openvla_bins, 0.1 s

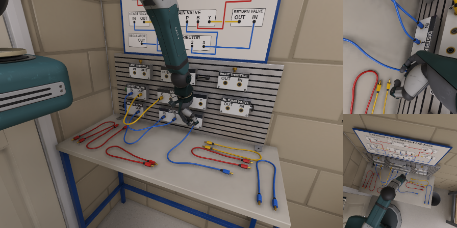R 100 54 814, 55 83 11, -33 9 94, 14, tips 17 27 106, 18 67 107, 6 43 74. Camera 466, 2 -92 -39

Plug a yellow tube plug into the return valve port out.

129 128 126 132 137 136 35 128 128 128 128 128 128 128 128 128
